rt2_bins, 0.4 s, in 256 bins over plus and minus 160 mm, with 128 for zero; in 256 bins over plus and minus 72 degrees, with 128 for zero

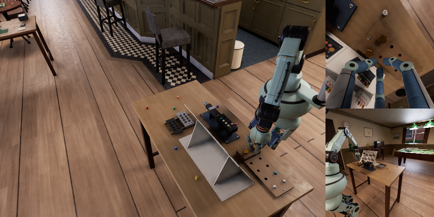R 440 296 107, 1 -1 -100, -28 96 -1, 18, tips 0 -17 146, 15 8 146, -15 9 146. Base. Camera 1058 739 1003, -24 -70 -67, -92 39 -8

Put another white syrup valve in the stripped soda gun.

0 131 199 112 128 128 119 223 128 128 128 128 128 128 128 128 128 128 128 128
